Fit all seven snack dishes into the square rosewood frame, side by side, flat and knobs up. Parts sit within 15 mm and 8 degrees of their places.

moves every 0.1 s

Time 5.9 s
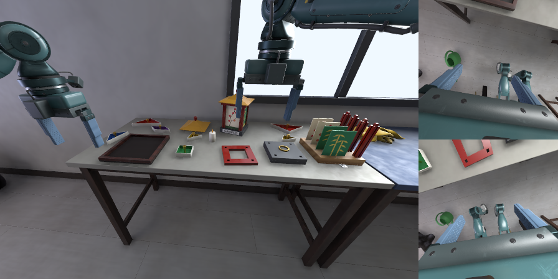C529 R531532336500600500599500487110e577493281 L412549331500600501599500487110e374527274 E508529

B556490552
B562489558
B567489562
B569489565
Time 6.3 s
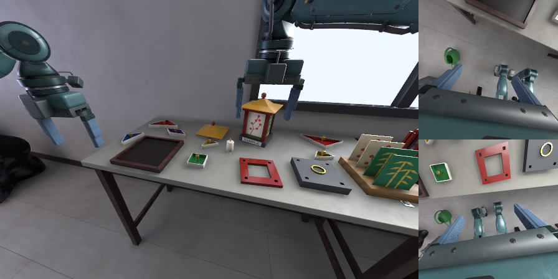C529 R531532336500600500599500487110e576492278 L412549331500600501599500487110e373527274 E508529

B570489566
B569489565
B567489563
B563489559
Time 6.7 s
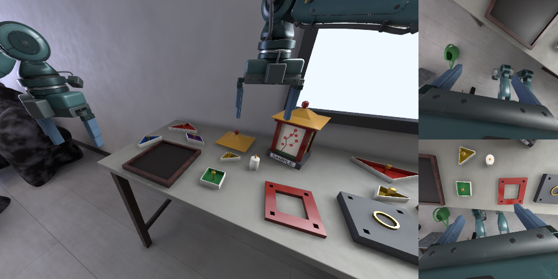C529 R531532336500600500599500487110e576492277 L412549330500600500599500487110e373527273 E508529

B558490555
B552491549
B544492542
B534494533
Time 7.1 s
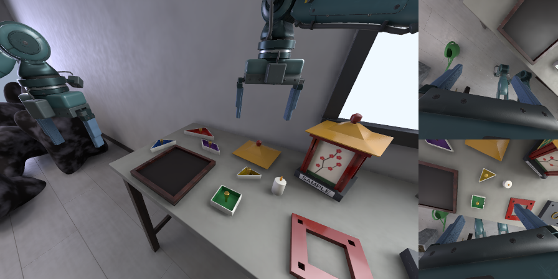C529 R531532336500600500599500487110e576492277 L412550330501600500599499487110e374527273 E508529

B525495524
B515497514
hold
hold
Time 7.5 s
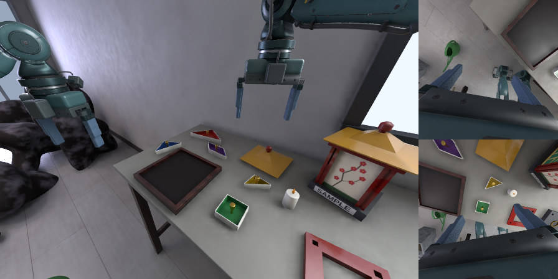C529 R531532336500600500599500487110e576492277 L412550330500600500599500487110e374527273 E508529

hold
hold
hold
hold
hold
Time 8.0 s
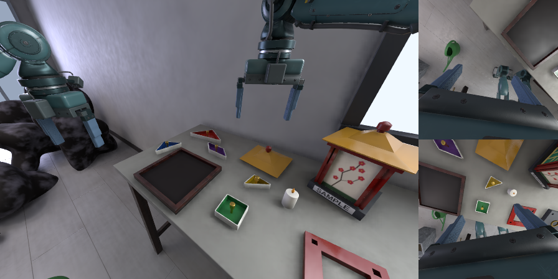C529 R531532336500600500599500487110e577492278 L412549331500600500599500487110e374527274 E508529

E488508
E465525
E441543
E430551
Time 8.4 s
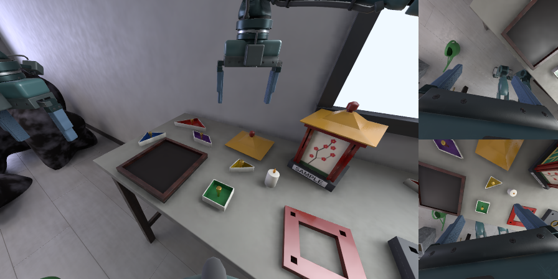C535 R515530340500600500600500502110e568490289 L398547317500600500600500502110e368525255 E499535

E443542
hold
hold
hold
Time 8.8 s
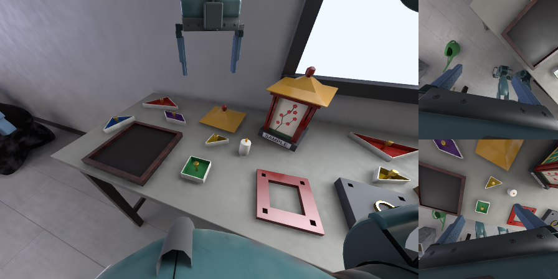C541 R498528343500600500599500517110e558488301 L385545302500600500598500517110e366522236 E490542

hold
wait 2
R502500499500501500460 L502500501500501500460
R512499496500503500460 L510500504500503500460
R525499493500507500460 L521500509500507500460
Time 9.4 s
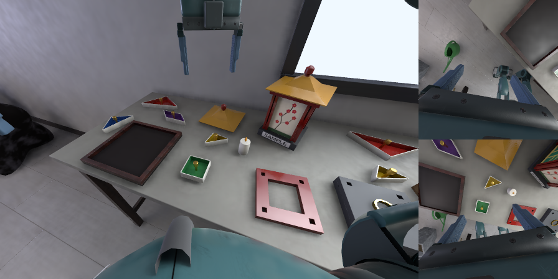C541 R499528342500600500599500516099e560487300 L387545302501600500599499516099e366522236 E490542

R543498488500513500460 L537499516500512500460
R557497484500517500460e553496479 L550499522500516500460
R566496482500519500460e558499473 L559499525500518501460
R569497483499520500466e557505472 L561499526500519500466
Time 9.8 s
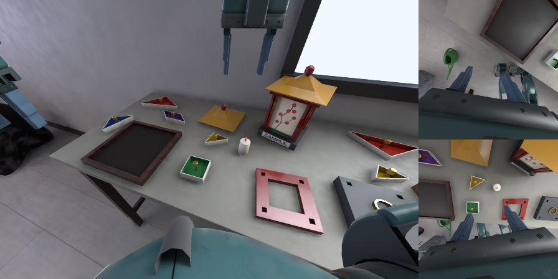C542 R517527337500600501600500497068e580486292 L402545309500600500600500499068e371515248 E490542

R570499486499520500500e554511472 L561500526500520500500
R571500489499520500500e550516472 L561502527501520500500
R571501492499519500500e547526479 L562507527501520500500e532487541
R572503497499518499500e543531483 L562513527500520499500e535491541
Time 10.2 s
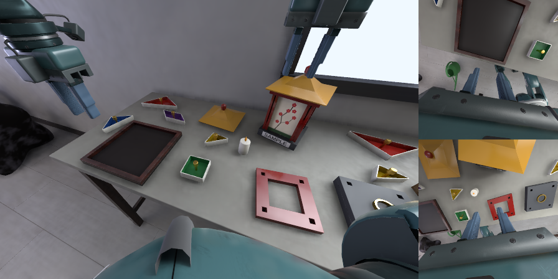C541 R550526331499600500594501466038e602493282 L431546321500600500594500467038e383508266 E490542

R571506504500516499500e535530485 L561521527500519500500e537497541
R571507509500515499500e528527486 L561526527501519500500e540504541
R570510514500514499500e522528492 L561528527501520500500e543508540
R569512517499514499500e517527496 L560528528500520499500e547510537
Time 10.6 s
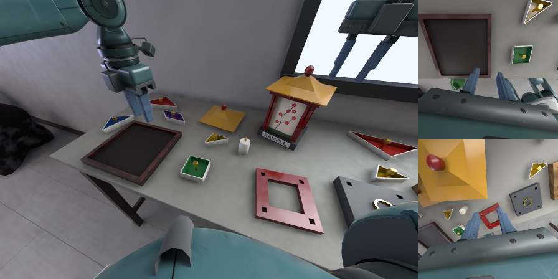C541 R575529333499600501585501448038e615506276 L454554331500600500583500444038e400509283 E490542

R569515519499513499500e512522498 L560528528500519499500e552513534
R568517519500513499500e508516498 L560528528501519500500e555516530
R567520518500513499500e506513499 L560528527501520500500e559518526
R567523516500514499500e504511501 L559528527501519500500e561520521
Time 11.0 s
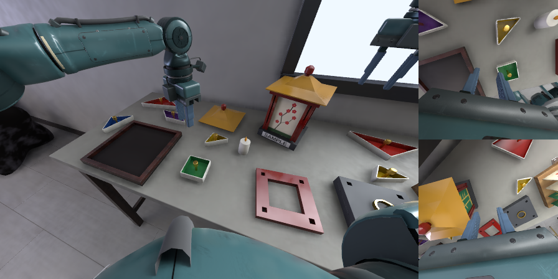C541 R607536342499600500572501431038e619514275 L483567343500600499561499421038e424515296 E490542

R567526511500515499500 L552525525501517500500e559520514
R567528506500516498500 L543521521501514500500e554519508
R565532501500517498500e504517502 L529514515501510500500
R562536497500517499500 L517509509501506500500
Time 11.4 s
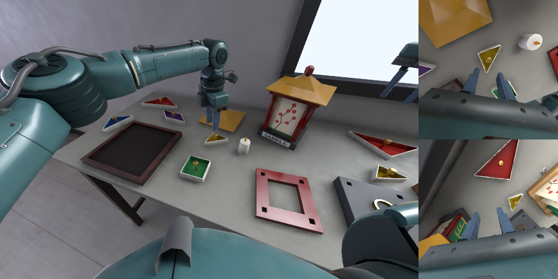C541 R634548345499600500554500416038e621519276 L502576351500600499543499410038e446523300 E490542

R556543494500515499500 L506504505
R550548493500512499500
R539550494500507499500
R527546496500503499500e504521501
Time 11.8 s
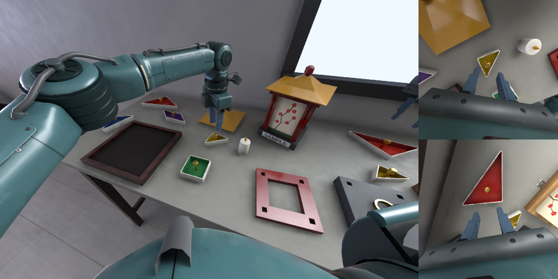C541 R654567342499600500539500408038e623527276 L504577352500600500541500409038e449524300 E490542

R516534498e502516498
R510521499501501499500
R504509500 L500500500
hold
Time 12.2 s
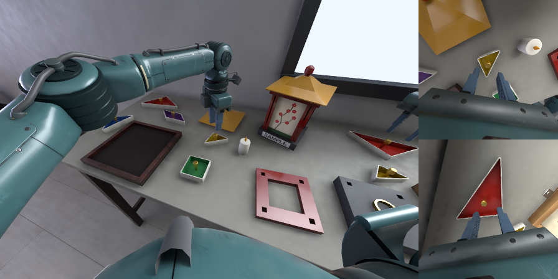C541 R659578342500600500538500407038e624531276 L504577352500600500541500409038e448524300 E490542

hold
hold
hold
R501501503 L500505500
R502503505 L500511500
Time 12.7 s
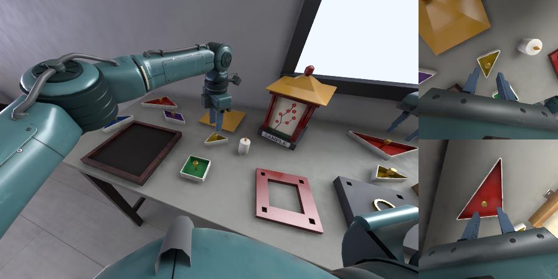C541 R659578343500600501538501408038e623531276 L504578352500600500541500409038e448524300 E490542

R504506506 L500517501
R505509506 L501521500500500500489
R504513506 L501521500
R502516504500500500489 L500519500
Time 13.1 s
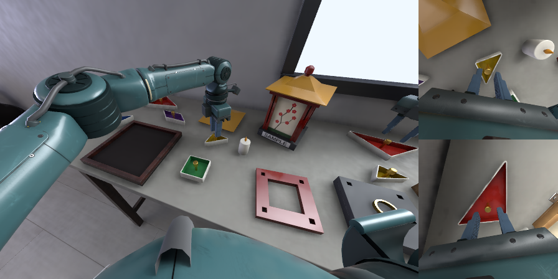C542 R661583345500600500538500407038e621531281 L504587352500600500541500409027e448529301 E490542

R501517502 L499514501
R501515500 L499510500500500500473
R500512500
R500508500 L500501500
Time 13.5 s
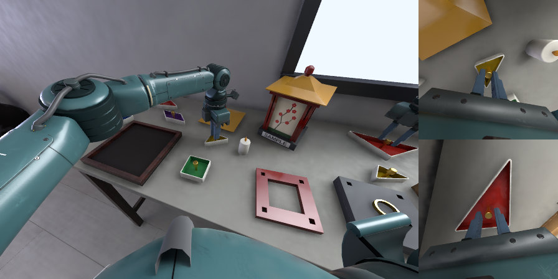C541 R661588345500600500538500407027e621533281 L504590352500600500541500409014e448531302 E490542

hold
hold
hold
R500500500500500500473
hold
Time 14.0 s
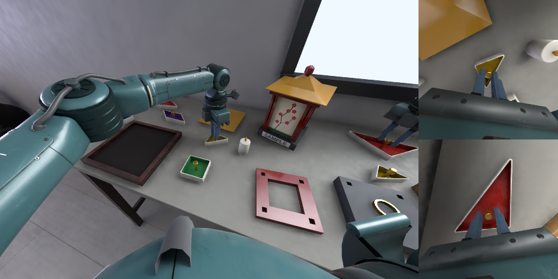C541 R661589345500600500538500407022e621534281 L504590352500600500541500409014e448531302 E490542

hold
hold
hold
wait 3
R500489500 L500488500
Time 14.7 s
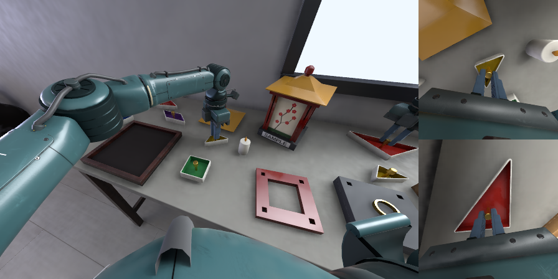C541 R661589345500600500538500407014e621534281 L504590352500600500541500409014e448531302 E490542

R500477500 L499475500500499500500e500484497
R498463500500502500500 L493461499500493500500
R495456500500506500500 L484457499500484500500
R488457501500517499500 L472461500500471500500
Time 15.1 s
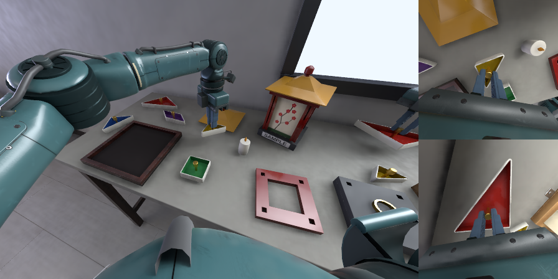C542 R659574345500600500532501405014e620529282 L499574352500600501555501417014e445523300 E490542

R481464500499528499500 L462471499499461500500e469480495
R475477500500537500500 L455485499499455499500e462484495
R473488500500542500500 L454495500499453499500e460490493
R472496499500544500500 L454499500499452500500e462494492
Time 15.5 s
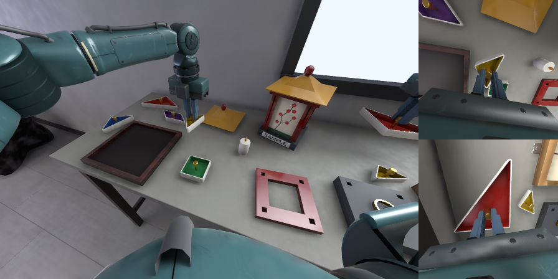C541 R649565345501600500478500402014e622527278 L481569352501600500594500467014e430516298 E490542

R471499499500543500500 L454500499499451500500e464494491
R475500499501539500500 L453500499500452500500e465494489
R479500500500533500500 L453500500500452500500e468494488
R485500500500523501500 L454500500499452500500e471495487
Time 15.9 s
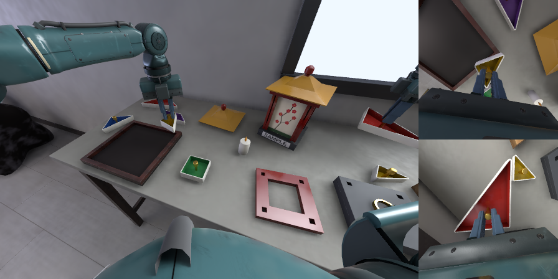C541 R639565345501600500433500426014e624529274 L461569352500600500594500535014e416514293 E490542

R491500500500514501500 L454499500499451500500e472495486
L454500499499452500500e474497486
R499499500500502500500 L455501500500453500500e476497486
L459505500500457500500e479499487
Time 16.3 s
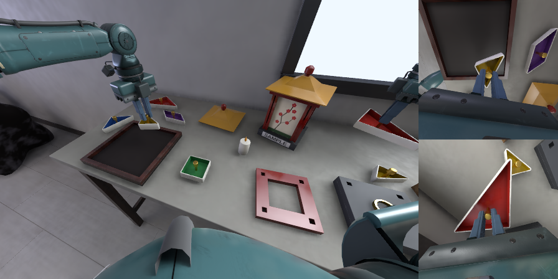C542 R638565345500600500427500432014e624529273 L442569352500600500550500587014e405513288 E490542

L464509500500463500500e482502490
L474513500500474500500e487504493
L485514500500484500500
R500500500 L494509500500493500500
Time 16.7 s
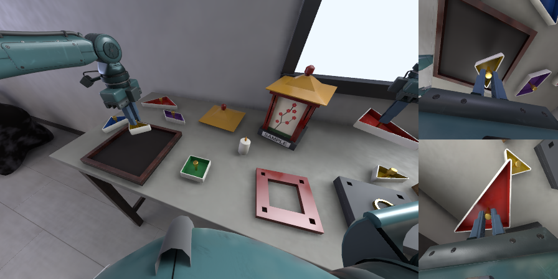C542 R638564345500600500427500432014e624529273 L433574352500600500518500598014e399514284 E490542

hold
hold
L500500500500500500500
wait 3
L500504501500499500500
L500507502
